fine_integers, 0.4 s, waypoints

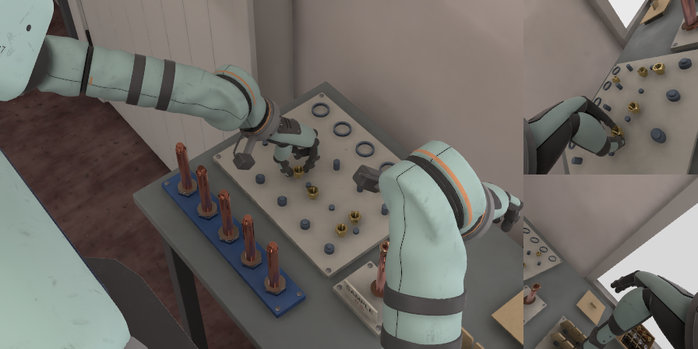R 449 -130 269, 0 0 -100, 100 0 0, 81, tips 13 -10 103, 18 89 104, 3 90 105. L 500 227 15, 0 0 -100, -93 37 0, 6, tips 13 -26 104, 13 -52 105, 5 -36 60. Base. Camera 2 -404 998, 35 52 -78, 80 -61 -4
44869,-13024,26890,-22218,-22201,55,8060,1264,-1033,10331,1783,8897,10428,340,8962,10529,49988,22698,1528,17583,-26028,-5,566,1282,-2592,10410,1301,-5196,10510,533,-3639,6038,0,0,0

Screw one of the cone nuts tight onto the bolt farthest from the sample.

44880,-13037,26883,-22224,-22206,41,8060,1258,-1031,10331,1785,8896,10429,337,8960,10529,49990,22689,1528,17582,-26026,-3,0,1330,-3183,10315,1386,-4701,10355,532,-3638,5746,-4,-1,0
